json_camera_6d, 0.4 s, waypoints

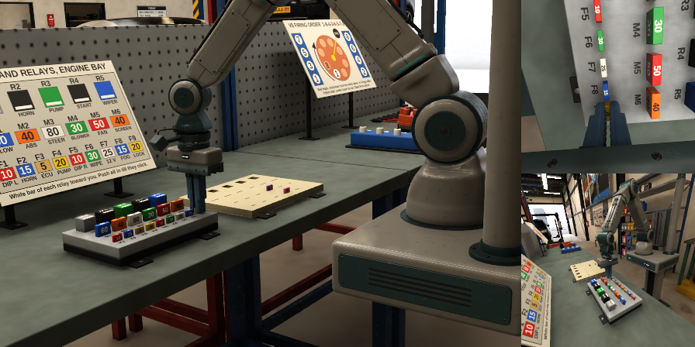R -127 67 1301, 4 98 21, -79 -10 61, 4. Base. Camera 1247, -4 -98 -22
{"arm": {"position": [-0.127, 0.067, 1.301], "rotation": [-0.615, 0.195, -0.764, -0.787, -0.100, 0.609], "gripper": 0.004}, "base": [0.000, 0.000, 0.000]}

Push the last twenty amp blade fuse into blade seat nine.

{"arm": {"position": [-0.127, 0.067, 1.301], "rotation": [-0.615, 0.195, -0.764, -0.787, -0.098, 0.609], "gripper": 0.002}, "base": [0.000, 0.000, 0.000]}
